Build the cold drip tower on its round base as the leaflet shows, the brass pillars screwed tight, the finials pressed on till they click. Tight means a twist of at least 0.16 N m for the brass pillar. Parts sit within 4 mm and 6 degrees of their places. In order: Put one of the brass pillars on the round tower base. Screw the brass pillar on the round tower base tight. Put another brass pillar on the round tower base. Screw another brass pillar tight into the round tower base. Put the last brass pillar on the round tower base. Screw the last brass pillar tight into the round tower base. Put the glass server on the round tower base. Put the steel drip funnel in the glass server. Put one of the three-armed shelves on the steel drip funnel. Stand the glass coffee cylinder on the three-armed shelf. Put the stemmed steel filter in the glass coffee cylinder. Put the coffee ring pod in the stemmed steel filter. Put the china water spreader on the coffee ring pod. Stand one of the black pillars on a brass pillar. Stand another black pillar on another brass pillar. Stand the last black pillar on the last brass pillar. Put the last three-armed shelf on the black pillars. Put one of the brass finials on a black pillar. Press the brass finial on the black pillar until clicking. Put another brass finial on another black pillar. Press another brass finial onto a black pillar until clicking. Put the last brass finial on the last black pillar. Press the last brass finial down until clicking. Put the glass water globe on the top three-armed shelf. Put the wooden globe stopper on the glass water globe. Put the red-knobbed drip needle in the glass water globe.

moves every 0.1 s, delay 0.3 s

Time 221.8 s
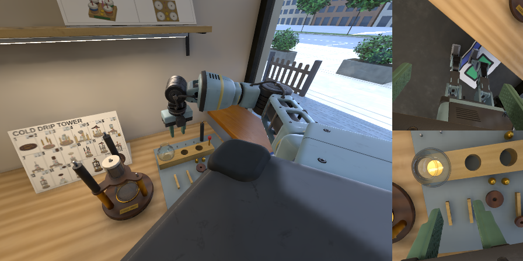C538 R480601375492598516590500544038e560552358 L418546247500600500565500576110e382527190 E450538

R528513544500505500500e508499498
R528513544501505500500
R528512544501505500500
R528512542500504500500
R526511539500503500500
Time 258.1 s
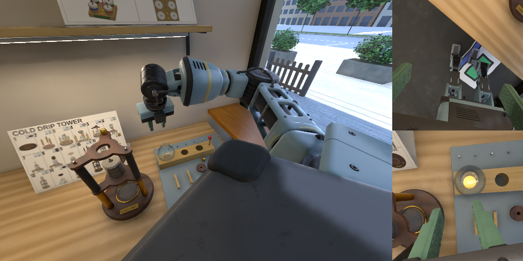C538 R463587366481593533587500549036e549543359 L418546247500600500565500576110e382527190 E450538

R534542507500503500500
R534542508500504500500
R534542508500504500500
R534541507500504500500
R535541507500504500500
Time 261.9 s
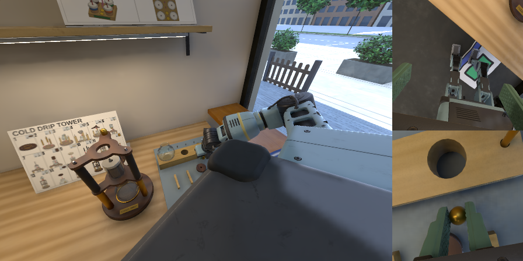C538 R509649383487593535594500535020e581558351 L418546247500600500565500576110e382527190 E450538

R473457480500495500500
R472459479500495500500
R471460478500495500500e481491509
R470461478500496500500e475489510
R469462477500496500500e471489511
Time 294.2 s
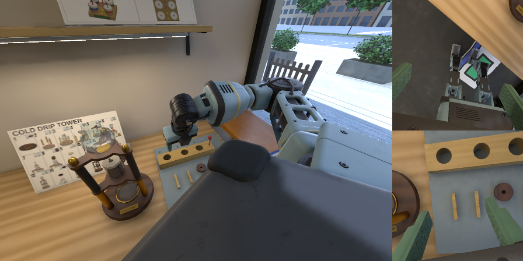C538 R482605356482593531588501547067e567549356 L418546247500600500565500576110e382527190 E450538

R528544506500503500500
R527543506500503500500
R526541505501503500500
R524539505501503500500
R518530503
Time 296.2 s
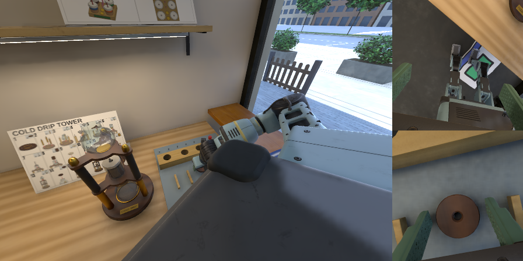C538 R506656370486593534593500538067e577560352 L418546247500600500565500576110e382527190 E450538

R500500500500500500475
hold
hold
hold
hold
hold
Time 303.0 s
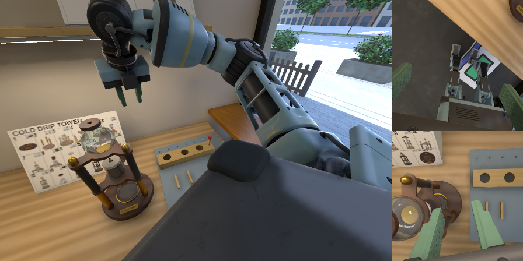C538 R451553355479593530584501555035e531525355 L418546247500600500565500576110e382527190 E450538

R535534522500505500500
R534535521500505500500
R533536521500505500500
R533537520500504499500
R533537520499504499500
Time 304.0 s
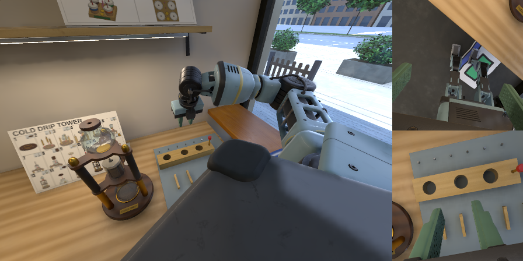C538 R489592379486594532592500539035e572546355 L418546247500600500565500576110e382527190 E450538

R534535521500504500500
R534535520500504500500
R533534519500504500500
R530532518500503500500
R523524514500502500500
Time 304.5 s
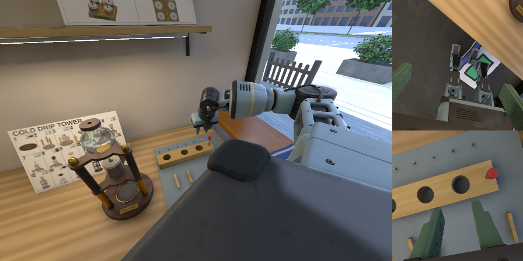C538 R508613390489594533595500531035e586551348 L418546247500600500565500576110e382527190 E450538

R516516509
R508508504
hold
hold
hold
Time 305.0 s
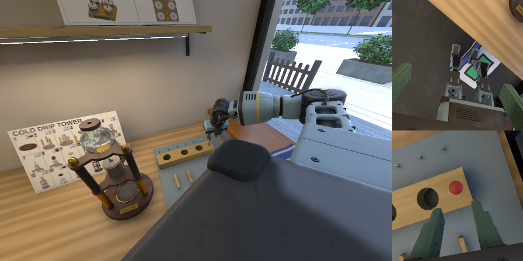C538 R521626398491594533596500527035e591552345 L418546247500600500565500576110e382527190 E450538

R497503508
R495507516
R495511518
R496513517
R497513510
R499512503
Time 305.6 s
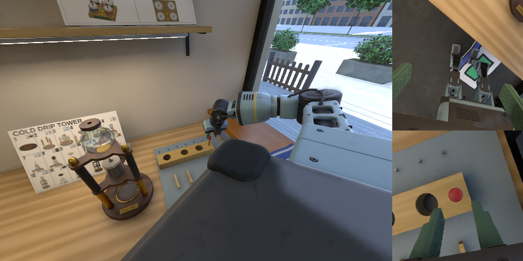C538 R520628401491594533596500527035e589553346 L418546247500600500565500576110e382527190 E450538

R500508501
R500504500
hold
hold
R500500500500500500475
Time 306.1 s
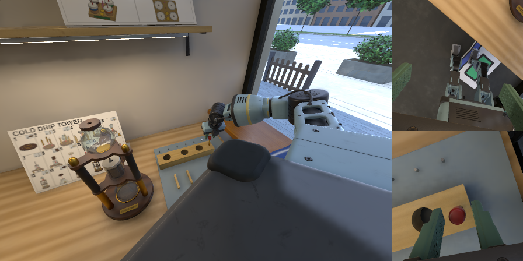C538 R519634406491594533596500527035e585554349 L418546247500600500565500576110e382527190 E450538

hold
hold
hold
hold
hold
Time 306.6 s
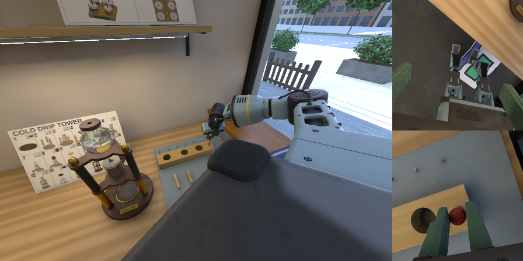C538 R519635406491594533596500527019e585554349 L418546247500600500565500576110e382527190 E450538

R499492500
R499483500
R500476500
R501473499
R500470500
R499469499
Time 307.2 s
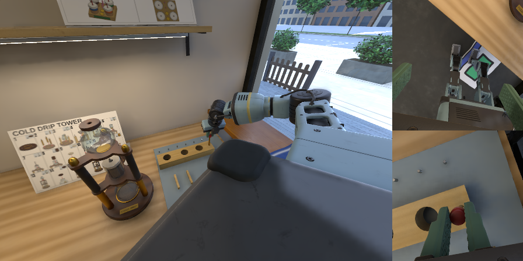C538 R519630406491594533596500527018e586554348 L418546247500600500565500576110e382527190 E450538

R495464497500499499500
R490459494500498499500
R483457489500497500500
R477458485500496500500
R473460482499496500500e487491509
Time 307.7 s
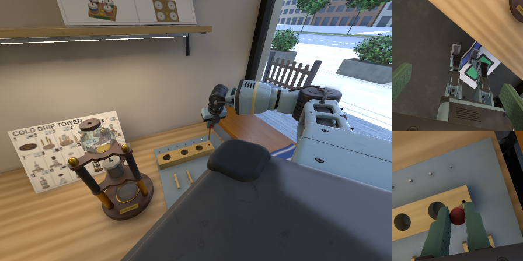C538 R517611405491594533596499528018e588551347 L418546247500600500565500576110e382527190 E450538

R470463480499495500500
R467462478500495500500
R467465476500496500500
R467468476500496500500
R466469476500495500500
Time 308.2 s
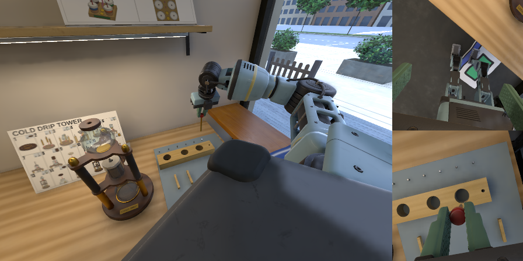C538 R503589396488594532594500535018e583547350 L418546247500600499565500576110e382527190 E450538

R466469476500495500500
R466470476500496500500
R466471475500496500500e467482506
R465471474500495500500e466480504
R465471474500495500500e466480502
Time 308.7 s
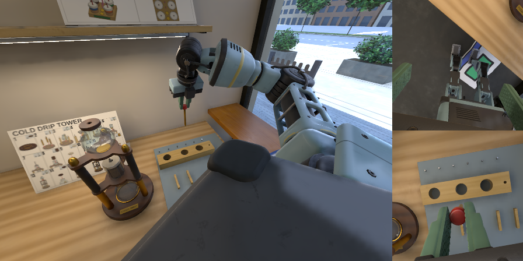C538 R485571382486594531590500543018e569541356 L418546247500600500565500576110e382527190 E450538

R465472473500496500500
R466472473500496500500
R466472473500495500500
R465472473500495501500
R465473473500496501500e465477489
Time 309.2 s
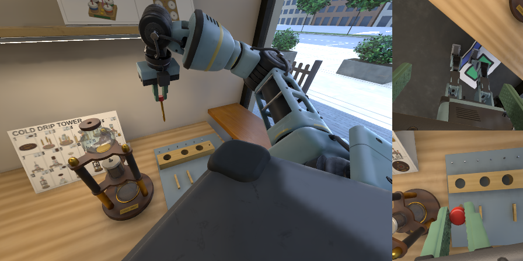C538 R466555368483594530587499550018e549530357 L418546247500600499565500576110e382527190 E450538

R466473472500496500500e469470484
R466473471500495500500e466473482
R464477470500495500500e463480481
R463480470500496501500e463484480
R464487471500496501500e465488480
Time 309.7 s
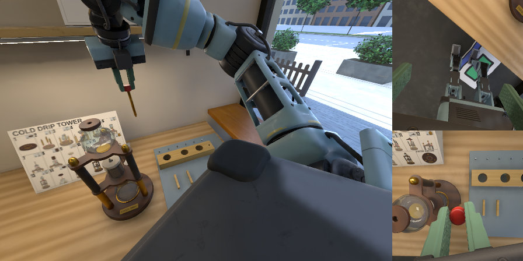C538 R446540353481594528582500557018e529518352 L418546247500600500565500576110e382527190 E450538

R466496474500497500500e468493481
R473499480
R482502487
R491503494
hold
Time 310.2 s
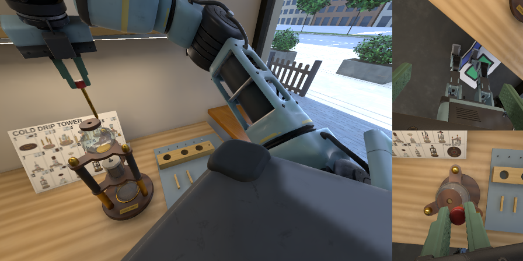C538 R427533337479594527578500563018e509510342 L418546247500600499565500576110e382527190 E450538

hold
hold
hold
R499501501
R498501503
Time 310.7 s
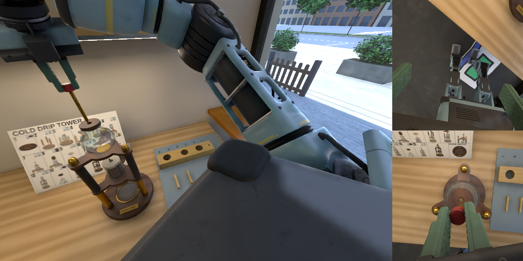C538 R423534335479594527578500563018e505510339 L418546247500600500565500576110e382527190 E450538

R498502504
R498502504
R498502502
R499503501
R500504500
R500504500
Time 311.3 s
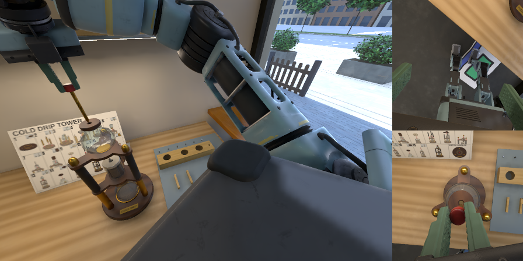C538 R422534336479594527578500563018e504510339 L418546247500600500565500576110e382527190 E450538

R500504500
R500505500
R500505500
R500504500
R500502500
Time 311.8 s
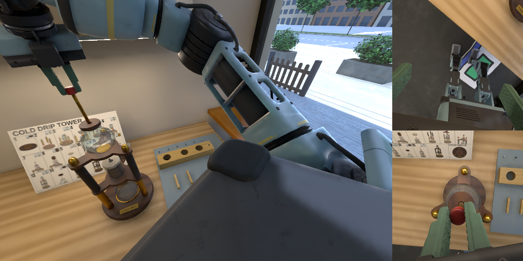C538 R422536336479594527578500563018e504511340 L418546247500600500565500576110e382527190 E450538

hold
hold
R500510500
R500520500
R500524500
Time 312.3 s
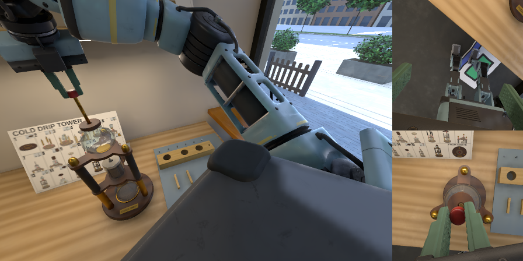C538 R422538337479594527578500563018e505512340 L418546247500600500565500576110e382527190 E450538

R500523500
R501524500
R500524500
R500520500
R500515500
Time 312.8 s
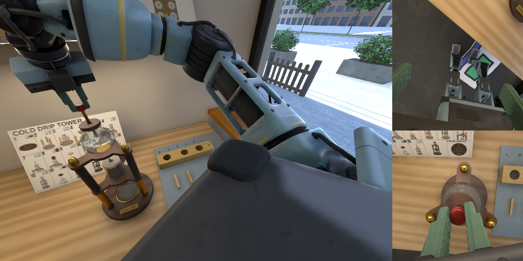C538 R422549336479594527578500563018e505516343 L418546247500600500565500576110e382527190 E450538

R500510500
R500508500
hold
R500501500
hold
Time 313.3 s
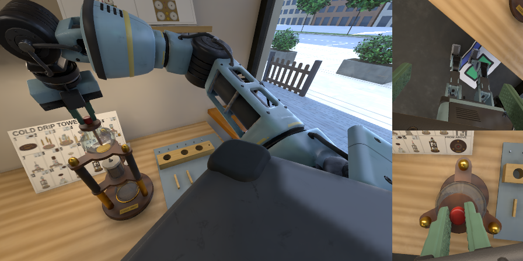C538 R422558336479594527578500563018e506521346 L418546247500600500565500576110e382527190 E450538

hold
R500501500500500500515
hold
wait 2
R500496500
R500487500
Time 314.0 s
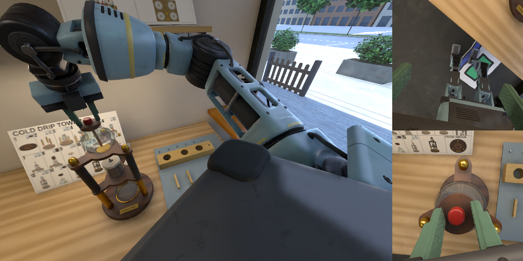C538 R422559336479594527578500563033e506522346 L418546247500600500565500576110e382527190 E450538

R503477497
R508471493
R515473488
R523479482
R530489477e520489504
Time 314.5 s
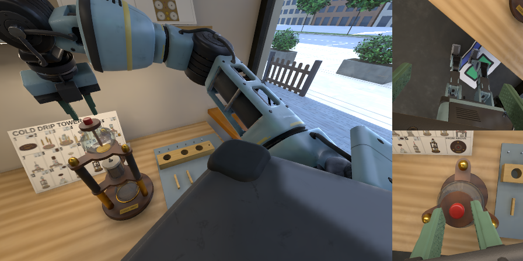C538 R423552336479594527578500563033e506519345 L418546247500600500565500576110e382527190 E450538

R535499473
R536508472499500500500
R534514474
R528516479
R520514485
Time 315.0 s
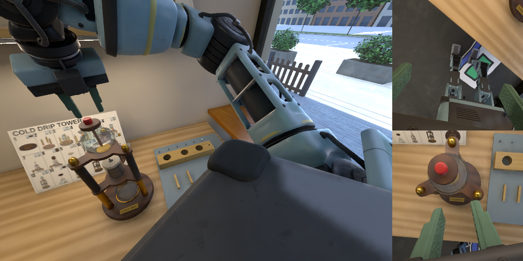C538 R438545323478594527578500563033e514513346 L418546247500600500565500576110e382527190 E450538

R512508490
R505503496
R501501499
hold
hold
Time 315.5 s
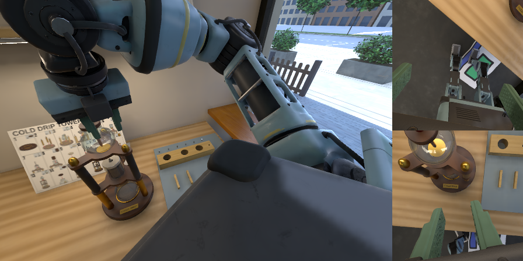C538 R450551314478594526578501563033e520514349 L418546247500600500565500576110e382527190 E450538

hold
hold
hold
hold
hold
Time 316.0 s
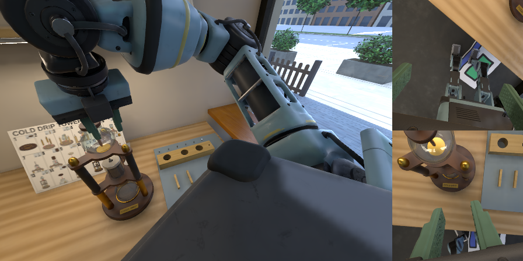C538 R450551314478594526578501563033e520515349 L418546247500600500565500576110e382527190 E450538

hold
hold
hold
hold
hold
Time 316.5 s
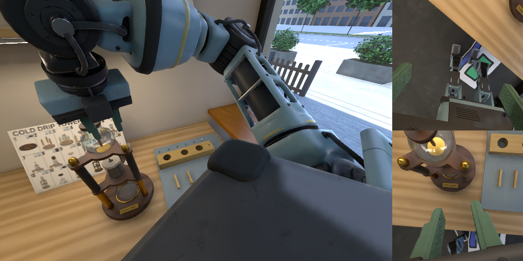C538 R450551314478594526578501563033e520515349 L418546247500600500565500576110e382527190 E450538

done
